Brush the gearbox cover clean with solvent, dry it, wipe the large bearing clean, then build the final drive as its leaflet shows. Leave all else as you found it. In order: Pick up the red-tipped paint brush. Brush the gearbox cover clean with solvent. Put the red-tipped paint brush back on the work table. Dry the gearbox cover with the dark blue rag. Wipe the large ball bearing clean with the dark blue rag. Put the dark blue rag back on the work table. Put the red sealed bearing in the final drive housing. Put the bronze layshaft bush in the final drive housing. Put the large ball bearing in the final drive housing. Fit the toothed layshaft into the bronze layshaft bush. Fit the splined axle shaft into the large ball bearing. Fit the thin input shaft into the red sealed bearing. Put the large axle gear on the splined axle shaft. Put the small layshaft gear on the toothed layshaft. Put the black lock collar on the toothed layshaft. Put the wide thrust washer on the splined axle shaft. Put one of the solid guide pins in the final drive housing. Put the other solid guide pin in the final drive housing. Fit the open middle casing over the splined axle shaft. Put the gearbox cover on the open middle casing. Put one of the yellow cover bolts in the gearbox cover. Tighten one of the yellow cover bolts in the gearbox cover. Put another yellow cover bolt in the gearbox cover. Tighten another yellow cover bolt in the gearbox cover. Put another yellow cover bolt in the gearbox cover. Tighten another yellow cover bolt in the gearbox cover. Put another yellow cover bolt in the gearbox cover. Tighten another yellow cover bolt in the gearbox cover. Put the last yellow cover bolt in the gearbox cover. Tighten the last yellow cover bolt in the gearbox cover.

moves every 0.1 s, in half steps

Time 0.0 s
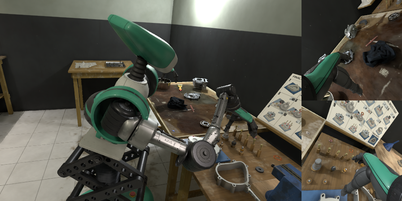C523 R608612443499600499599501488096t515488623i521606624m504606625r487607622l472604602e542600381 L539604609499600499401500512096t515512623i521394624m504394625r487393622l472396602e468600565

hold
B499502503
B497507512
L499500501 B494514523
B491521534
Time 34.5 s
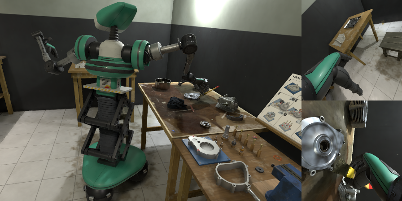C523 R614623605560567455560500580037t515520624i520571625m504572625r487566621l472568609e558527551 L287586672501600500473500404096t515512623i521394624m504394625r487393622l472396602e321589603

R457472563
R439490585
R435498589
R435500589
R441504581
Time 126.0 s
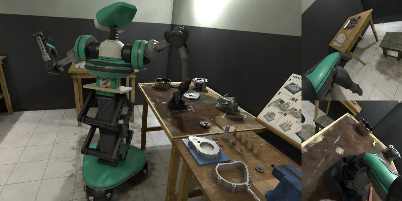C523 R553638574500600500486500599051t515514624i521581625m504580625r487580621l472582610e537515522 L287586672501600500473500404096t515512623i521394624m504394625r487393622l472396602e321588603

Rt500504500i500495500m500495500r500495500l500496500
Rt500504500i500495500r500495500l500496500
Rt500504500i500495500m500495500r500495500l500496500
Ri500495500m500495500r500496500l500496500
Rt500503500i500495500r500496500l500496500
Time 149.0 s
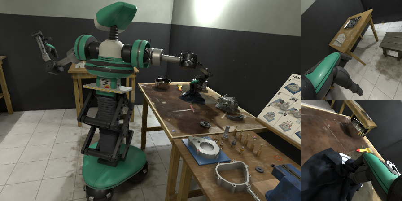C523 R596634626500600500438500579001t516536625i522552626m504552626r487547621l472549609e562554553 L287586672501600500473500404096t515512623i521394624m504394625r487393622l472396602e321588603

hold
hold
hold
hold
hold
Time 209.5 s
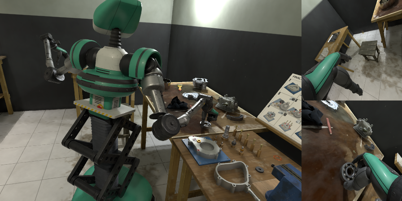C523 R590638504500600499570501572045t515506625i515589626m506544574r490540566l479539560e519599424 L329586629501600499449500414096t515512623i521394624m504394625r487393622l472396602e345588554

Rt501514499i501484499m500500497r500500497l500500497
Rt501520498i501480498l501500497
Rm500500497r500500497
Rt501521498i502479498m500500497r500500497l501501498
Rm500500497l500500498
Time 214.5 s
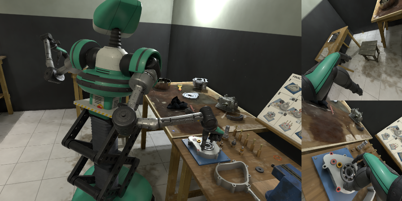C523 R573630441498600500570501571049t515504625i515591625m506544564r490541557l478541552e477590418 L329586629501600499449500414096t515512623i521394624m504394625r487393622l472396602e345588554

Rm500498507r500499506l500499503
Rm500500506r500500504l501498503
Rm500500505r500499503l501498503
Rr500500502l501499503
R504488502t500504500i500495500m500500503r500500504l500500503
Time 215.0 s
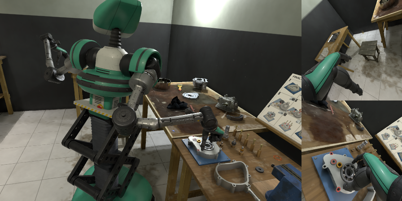C523 R573630441498600500570501571049t514503625i515591625m506543573r490540563l479539558e477590418 L329586629501600499449500414096t515512623i521394624m504394625r487393622l472396602e345588554

R511468503t500509500i500489500
R538464512t500510500i500488500
R577476525t500510500i500489500
R606486533t500509500i500488500
R616490538499500499500t500509500i500489500
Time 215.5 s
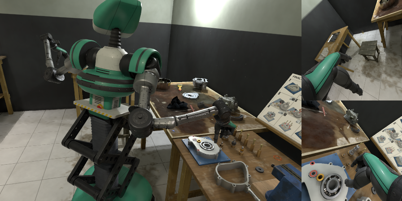C523 R591624447497600500570502572026t515517625i515573626m506543574r490540566l478539559e493590414 L330586629501600499449500414096t515512623i521394624m504394625r487393622l472396602e345588554

R612492537t500509500i500494500
R605492535t501503499i501495499
R584498527499500496500t501514497i502484496m500500498r500501498l501501498
R556510520t500503500i500499500m500501500r500501500l501500500
R528514510t500508499i500495499m500500499r500500499
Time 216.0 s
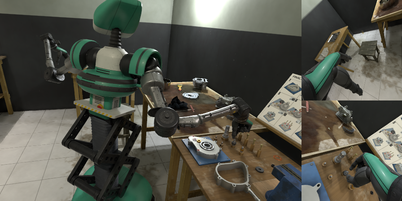C523 R612624454498600499570502572009t515529624i516562624m506544574r490541565l479539559e517588415 L330586630501600499449500414096t515512623i521394624m504394625r487393622l472396602e345588554

R511508503t500496501i499508502m500500501r500500501
Rl500500501
Rr500500501
hold
R500512500
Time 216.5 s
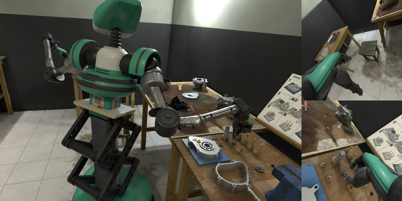C523 R613625454499600499570501572015t515526624i515567626m506543574r490540566l479539560e518589416 L330586629501600499449500414096t515512623i521394624m504394625r487393622l472396602e345588554

R500532500
R500546500501502499500
R501544499
R500532500
R500514500
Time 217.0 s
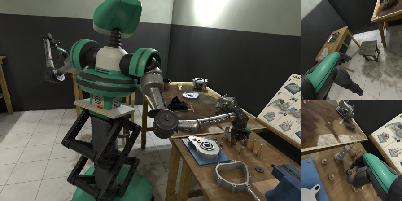C523 R613635454500600500570500571015t515526624i515567626m506543574r490540566l479539560e517592417 L330586629501600499449500414096t515512623i521394624m504394625r487393622l472396602e345588554

R500504500
hold
hold
Rt500505500i500495500
hold
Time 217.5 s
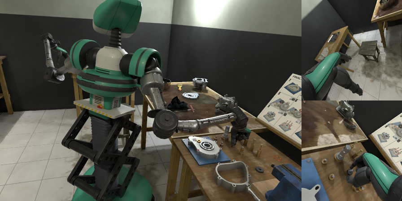C523 R613635454500600500570500571011t515528624i515565626m506543574r490540566l479539560e516592418 L330586629501600499449500414096t515512623i521394624m504394625r487393622l472396602e345588554

Rt500505500i500494500
Rt500504500i500494500
Ri501494500
Rt500501500i501496499
Rt500506498i501493497m500500498r500500498l500500498
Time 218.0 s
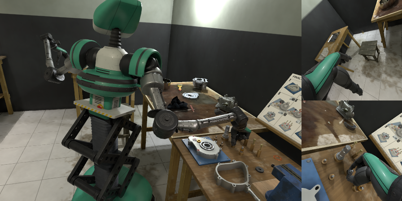C523 R613635454500600500570500571007t515530625i516560626m506543574r490540566l479539560e516592418 L329586629501600499449500414096t515512623i521394624m504394625r487393622l472396602e345588554

Rt501511497i501490496m500500497r500500497
Rt501512496i501490496m500500497l501500497
Rt501512497i502489497m500500497r500500497
Rm500500497r500500497l501501497
Rm500500497r500500497
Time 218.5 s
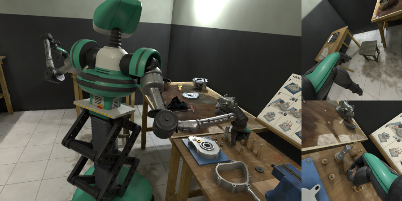C523 R613635454500600500570500571005t515532624i516560626m507544569r490540562l479540555e516592418 L330586629501600499449500414096t515512623i521394624m504394625r487393622l472396602e345588554

Rm500500497r500500497l500500498
R500490500m500500497r500500497l500500498
R499474499
R485454498m500500497r500501498l500501498e491484487
R456442496
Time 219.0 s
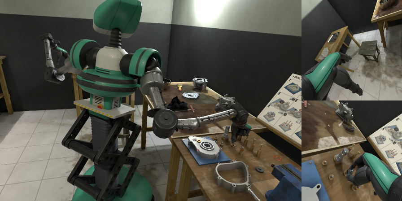C523 R611628454500600500570500571005t515532624i516560626m507544565r491541558l479540552e516590416 L330586629501600499449500414096t515512623i521394624m504394625r487393622l472396602e345588554

R427446494
R400462491m500501498r499501498l500501499
R384478489500498503500
R380490490
R383496490500500503500r500502499
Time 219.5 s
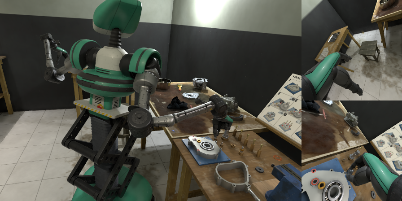C523 R583621451500600499570500571006t515532624i516560626m507545563r490542556l478541551e492589414 L329586629501600500449500414096t515512623i521394624m504394625r487393622l472396602e345588554

R391500491
R410504493
R437512496500498503500e430482515
R463514498e460478504
R485508498e483486499
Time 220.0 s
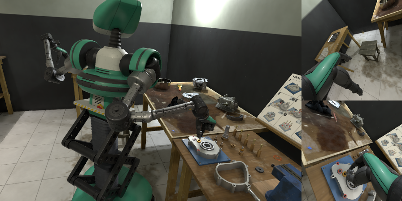C523 R566623450499600499570501572006t515532624i516560626m507545563r490543556l478541551e470586419 L329586629501600499449500414096t515512623i521394624m504394625r487393622l472396602e345589554

Re496494498
hold
hold
R501504501e499494496
R501508499501500499500e496490496
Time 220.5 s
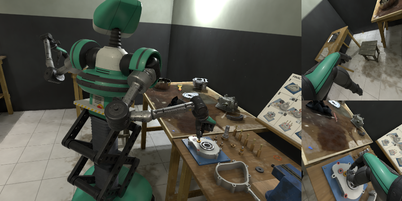C523 R566623450499600499570501572006t515532624i516560626m507545563r490543556l478541551e470585418 L329586629501600499449500414096t515512623i521394624m504394625r487393622l472396602e345588554

R501506499e493484493
R500504500e498482491
R500502500e496480490
R500504500e498484491
R500502500t502511497e499480490
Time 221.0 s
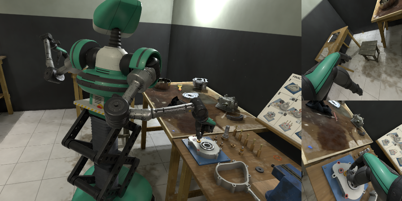C523 R566625450499600500570501572006t515532624i516560626m507545563r490543556l478541551e469580416 L329586629501600499449500414096t515512623i521394624m504394625r487393622l472396602e345588554

R500504500e498482491
Re499490496
hold
hold
hold
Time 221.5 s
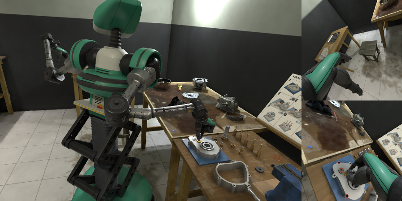C523 R566625450500600500570501572006t516532624i516560626m507545563r490543556l478541551e469578415 L330586629501600499449500414096t515512623i521394624m504394625r487393622l472396602e345589554

R500508500
R500518500
R500518500
R500512500
R500506500
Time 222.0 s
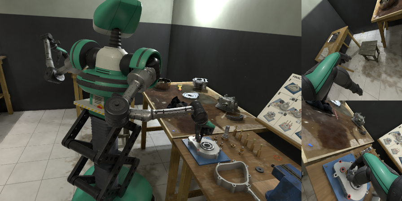C523 R566629450499600500570501572006t516532624i516560626m507545563r490543556l478541551e469579416 L330586629501600499449500414096t515512623i521394624m504394625r487393622l472396602e345588554

hold
hold
Rt501509497i501491497
Rt500503499i500497499
Rt500499500i500501500
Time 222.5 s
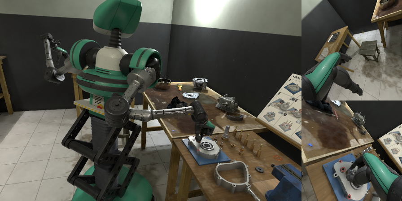C523 R566629450499600500570501572007t516531624i516561626m507545563r490543556l478541551e469580416 L330586629501600499449500414096t515512623i521394624m504394625r487393622l472396602e345588554

Rt500499500i500501500
Rt500498500i500502500
Rt500498500i500502500
Rt500496500i500505500m500500502r500499501l500499501
Rt500497500r500499502l501498503
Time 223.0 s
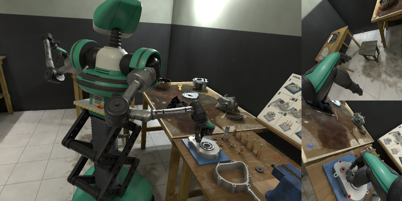C523 R566629450500600500570501572013t516527624i516565626m507545564r490543556l478541552e469579416 L329586629501600499449500414096t515512623i521394624m504394625r487393622l472396602e345588554

Rt500499500m500499507r500498506l500498505
Rm500500506r500499504l500499503
Ri499500499r500499507l500500502
Rm500500502r500499505l501500502
Rm499500502r500499503
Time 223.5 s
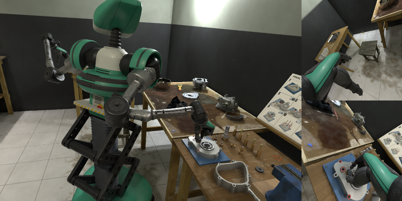C523 R566629450500600500570501572014t516527624i515567625m507544571r490540565l479539557e469579416 L329586629501600499449500414096t515512623i521394624m504394625r487393622l472396602e345588554

Rm499500502r500500502l500500502
Rm500500502r500500501l500500502
R500496500t499498500i500502500m500500502
R500474500l500500502
R504452502m500500501e506502497
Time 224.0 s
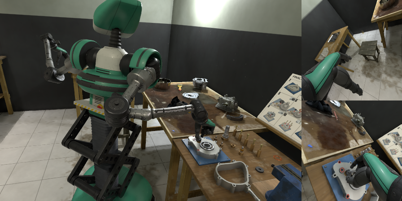C523 R566625450500600500570500572016t515525624i515569625m506544573r490540566l478539559e469579415 L330586629501600499449500414096t515512623i521394624m504394625r487393622l472396602e345589554

R526444514t500499500m500499501e535536500
R555450528e576568504
R584464539e613560497
R602478547e629530488
R609486555
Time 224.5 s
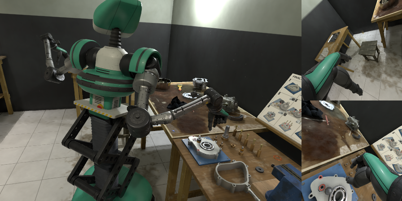C523 R585615459499600500570501572016t515525624i515569625m506543574r490540566l478539560e491590414 L330586629501600499449500414096t515512623i521394624m504394625r487393622l472396602e345588554

R606488555
R601486552
R590490545
R565502533
R540512520
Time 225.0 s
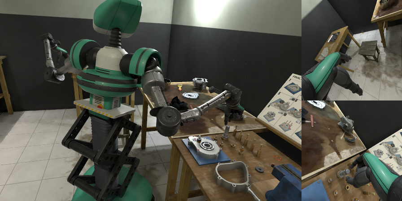C523 R607614470499600499570501572016t515525624i515569625m506543574r490540566l478539560e519587415 L330586630501600499449500414096t515512623i521394624m504394625r487393622l472396602e345588554

R518512508
hold
hold
hold
R500516500
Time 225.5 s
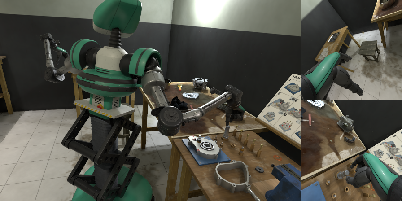C523 R608615471500600499570501572016t515525624i515569625m506543574r490540566l478539560e521587416 L329586629501600499449500414096t515512623i521394624m504394625r487393622l472396602e345588554

R501532501
R503540500
R501540501
R500536500
R500528500
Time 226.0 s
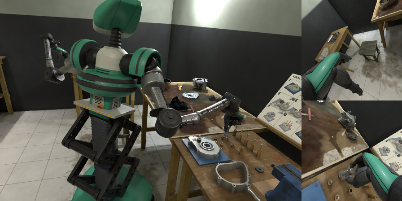C523 R609625471499600499570501572016t515525624i515569625m506543574r490540566l478539560e519590417 L330586629501600499449500414096t515512623i521394624m504394625r487393622l472396602e345588554

R500516500
hold
hold
hold
Rt500505500i500496500
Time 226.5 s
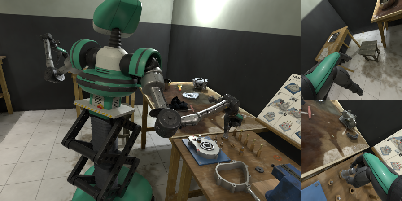C523 R609626471500600499570501572016t515525624i515569625m506543574r490540566l478539560e519590417 L330586629501600499449500414096t515512623i521394624m504394625r487393622l472396602e345588554

hold
Rt500505500
Rt500504500i500496500
Rt500499500i500496500
Rt500499500i500496500
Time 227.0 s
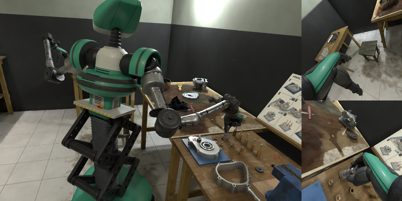C523 R609626471500600499570501572009t515529625i515563625m506543574r490540566l478539560e519590417 L329586629501600499449500414096t515512623i521394624m504394625r487393622l472396602e345588554

Ri500496500
Rt501507498i501495498r500500499l501500499
Rt501514496i502489496m500500497r500500497l501500497
Rt502519494i503485494
Rm500500497r500500497l501500497
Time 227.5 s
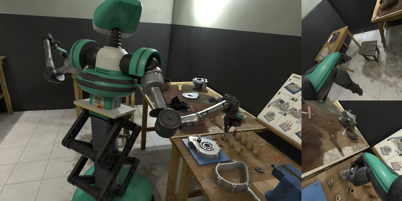C523 R609626471500600499570501572006t515531624i516561625m506543571r490540563l479539557e519590417 L330586629501600499449500414096t515512623i521394624m504394625r487393622l472396602e345588554

Rt501516495m500500497r500500497l501500497
Rm500500497r500500497
Rm500500497r500500497l500500498
Rt502516495m500500497r500500497l500500498
R499488499
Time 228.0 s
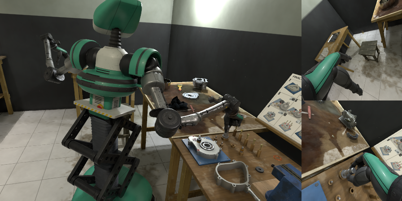C523 R609626471499600499570501572006t515531624i516561625m506544567r491540559l479539553e519590417 L330586629501600499449500414096t515512623i521394624m504394625r487393622l472396602e345588554

R499472499m500500497r500501498l500501498
R490450492
R473432479e482484484
R450432457m500501498r499501499l500501499e454488479
R427452437e423498481
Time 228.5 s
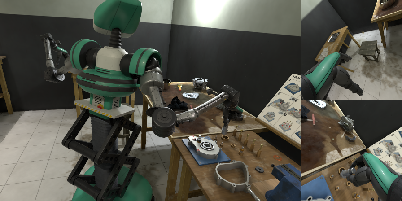C523 R601613465500600500570500571007t515531624i516561625m507544564r490541557l479541552e515588414 L330586630501600499449500414096t515512623i521394624m504394625r487393622l472396602e345588554

R413474425500500500500e400506488
R406490420r500501499l500501499e388506496
R409498423e391502505
R416506428
R433512442
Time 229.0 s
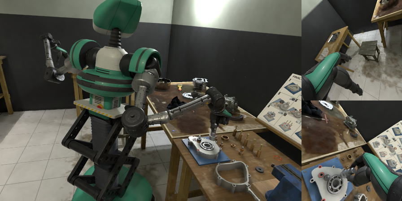C523 R579611445501600500570500571007t515531624i516561625m507545563r490542556l478542551e487589415 L329586629501600500449500414096t515512623i521394624m504394625r487393622l472396602e345588554

R452520459
R473520479
R489510491
R499500499500500500500
R500498500
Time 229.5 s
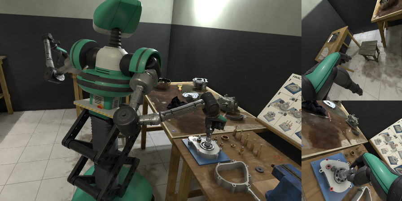C523 R574615441500600500570500571007t515531624i516561625m507545563r490542556l478542551e479590417 L330586629501600499449500414096t515512623i521394624m504394625r487393622l472396602e345588554

hold
R500500500
R501502501
R501504501499500499500
hold
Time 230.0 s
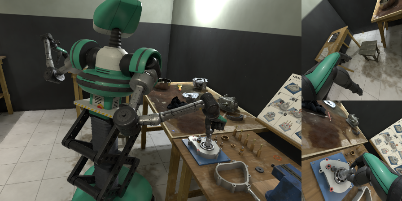C523 R574616441501600499570500571007t515531624i516561625m507545563r490542556l478542551e479590417 L330586629501600499449500414096t515512623i521394624m504394625r487393622l472396602e345588554

R500502500t503516495r500501500
R500502500
R500502500
R500500500
R500500500
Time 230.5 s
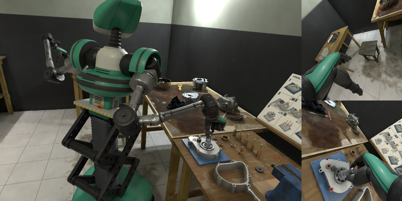C523 R574617441501600499570500571007t516531624i516561625m507545563r490543556l478542551e479590418 L330586629501600499449500414096t515512623i521394624m504394625r487393622l472396602e345588554

hold
hold
hold
R499508499
R499518499
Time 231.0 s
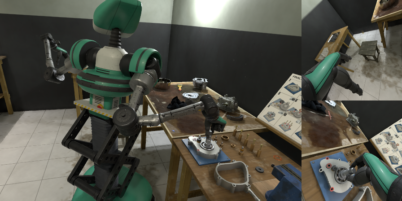C523 R574618441501600499570500571007t516531624i516561625m507545563r490543556l478542551e478591418 L330586629501600499449500414096t515512623i521394624m504394625r487393622l472396602e345588554

R500520500
R500514500
hold
hold
hold
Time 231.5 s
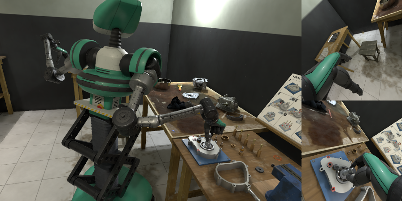C523 R574621441501600499570500571007t516531624i516561625m507545563r490543556l478542551e478592419 L330586629501600499449500414096t515512623i521394624m504394625r487393622l472396602e345588554

R499500501t501508498i501493498
Rt499500500i500499500
R500498500t500499500i500501500
Rt500498500i500501500
Rt500498500i500502500
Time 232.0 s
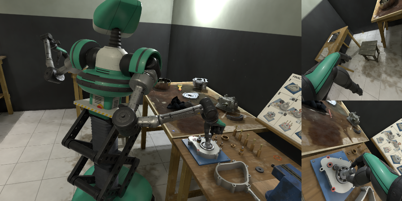C523 R574621441501600499570500571010t516529624i516564625m507545563r490543556l478542551e478592419 L330586629501600499449500414096t515512623i521394624m504394625r487393622l472396602e345588554

R500500500t500498500i500502500
hold
Rt500498500i500502500m500499504r500499502l500498503
Ri499502500m500500506r500498506l500499503
Rm500500506r500499505l501498506
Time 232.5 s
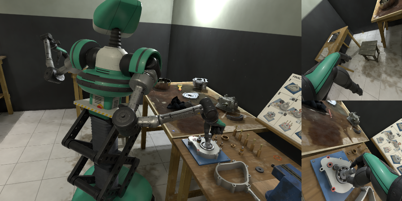C523 R574621441501600499570500571014t515527624i516567625m507544568r490541560l478541553e478592419 L330586629501600499449500414096t515512623i521394624m504394625r487393622l472396602e345588554

Ri499501500m500500506r500499503l501499503
Rm500499505r500500502l500500502
Rr500500502l500500502
Rm500500502r500500502
Rr500500502
